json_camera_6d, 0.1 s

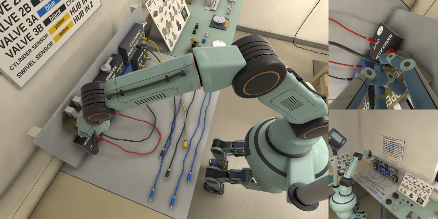R -252 68 638, -40 34 85, -85 -48 -21, 17, tips 0 28 101, 9 -5 145, -9 -5 145. Base. Camera 787, 1 -51 -86
{"arm": {"position": [-0.252, 0.068, 0.638], "rotation": [-0.335, 0.811, -0.481, -0.855, -0.476, -0.208], "gripper": 0.017, "thumb": [0.000, 0.028, 0.101], "index": [0.009, -0.005, 0.145], "middle": [-0.009, -0.005, 0.145]}, "base": [0.000, 0.000, 0.000]}

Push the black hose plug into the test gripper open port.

{"arm": {"position": [-0.263, 0.065, 0.640], "rotation": [-0.335, 0.810, -0.482, -0.852, -0.479, -0.213], "gripper": 0.015, "thumb": [0.000, 0.028, 0.100], "index": [0.001, 0.009, 0.143], "middle": [-0.002, 0.009, 0.144]}, "base": [0.000, 0.000, 0.000]}
